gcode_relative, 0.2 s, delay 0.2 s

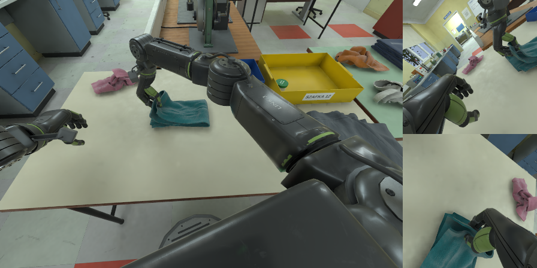R 596 -41 61, -24 -41 -88, 44 76 -48, 2, tips 16 42 122, 21 59 125, 4 58 124, -13 54 122, -27 57 109. L 494 211 124, 25 -5 -97, -95 17 -26, 40, tips 15 -19 124, 21 -74 126, 4 -74 125, -13 -75 122, -27 -76 109. Base. Head -22 54. Camera 91 -25 515, 54 -22 -81, -37 -93 0

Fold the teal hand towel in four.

T1 G91 G1 X0.7 Y3.8 Z-6.2 A0.0 B0.0 C0.0 S0.0
T2 G91 G1 X0.0 Y0.0 Z0.0 A0.0 B0.0 C0.0 S40.6
